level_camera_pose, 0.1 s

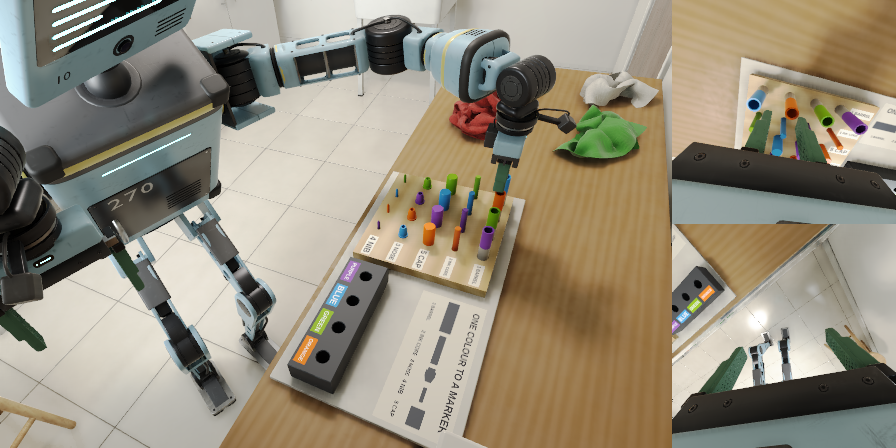R -336 412 303, 0 100 0, -75 0 -66, 110. L 281 572 682, -1 100 1, -42 0 -91, 34. Base. Camera 702, -6 70 71, 100 9 0
R416603326500600500425500434110 L570643421499600501458500409034 B500500500

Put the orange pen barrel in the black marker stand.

L570643420500600500458500409034
